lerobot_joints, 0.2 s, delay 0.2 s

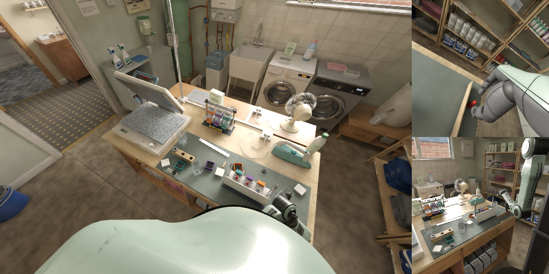R joints 26 -5 107 -35 -89 68, 391 -274 78, 0 0 -100, -14 -99 0, 21, tips 19 28 149, 20 84 150, 8 52 89, -13 48 80. Torso joints 830. Base. Camera 95 40 944, 54 33 -78, 53 -85 0
{"j1.pos": 25.9, "j2.pos": -5.0, "j3.pos": 106.8, "j4.pos": -34.9, "j5.pos": -89.0, "j6.pos": 68.4, "grip.pos": 18, "thumb_x.pos": 19.4, "thumb_y.pos": 28.3, "thumb_z.pos": 148.8, "index_x.pos": 19.9, "index_y.pos": 84.0, "index_z.pos": 150.0, "middle_x.pos": 8.3, "middle_y.pos": 52.4, "middle_z.pos": 89.5, "ring_x.pos": -13.4, "ring_y.pos": 48.4, "ring_z.pos": 80.0, "t1.pos": 829.6, "forward.pos": 0.0, "left.pos": 0.0, "turn_left.pos": 0.0}

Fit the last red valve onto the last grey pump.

{"j1.pos": 25.5, "j2.pos": -5.2, "j3.pos": 102.1, "j4.pos": -35.9, "j5.pos": -85.4, "j6.pos": 72.0, "grip.pos": 9, "thumb_x.pos": 19.5, "thumb_y.pos": 36.5, "thumb_z.pos": 148.8, "index_x.pos": 21.0, "index_y.pos": 76.6, "index_z.pos": 150.1, "middle_x.pos": 8.3, "middle_y.pos": 52.4, "middle_z.pos": 89.6, "ring_x.pos": -13.4, "ring_y.pos": 48.4, "ring_z.pos": 80.1, "t1.pos": 829.6, "forward.pos": 0.0, "left.pos": 0.0, "turn_left.pos": 0.0}
